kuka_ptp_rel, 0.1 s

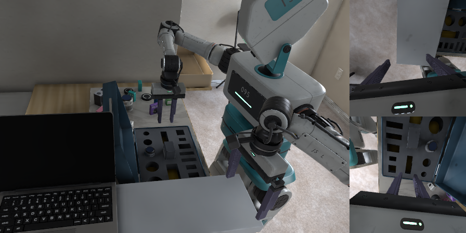R joints 103 56 -95 128 -80 89 -4, 346 -203 994, 0 1 -100, 97 -23 0, 39. L joints 128 68 -96 114 116 -111 50, 350 320 1147, 0 0 -100, 0 -100 0, 128. Torso joints 385. Base. Camera 770 664 1749, -38 -70 -61, -91 40 10

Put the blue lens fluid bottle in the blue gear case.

R: PTP_REL {A1 -0.10, A2 4.82, A3 0.17, A4 1.33, A5 -0.58, A6 0.98, A7 -3.62}
